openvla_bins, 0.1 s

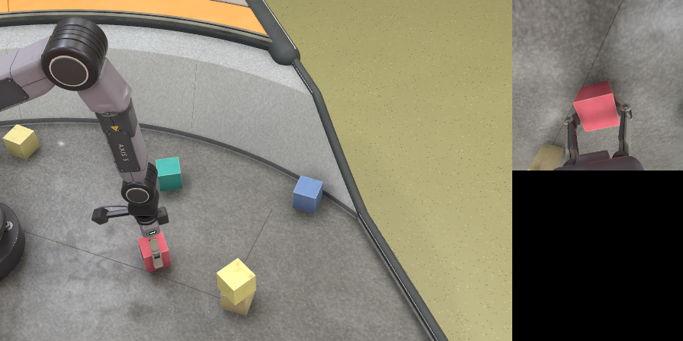R -201 156 1325, 1 68 74, -35 -69 64, 49. Camera 1113, -1 -67 -74

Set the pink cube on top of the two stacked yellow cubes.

132 122 118 128 126 125 110
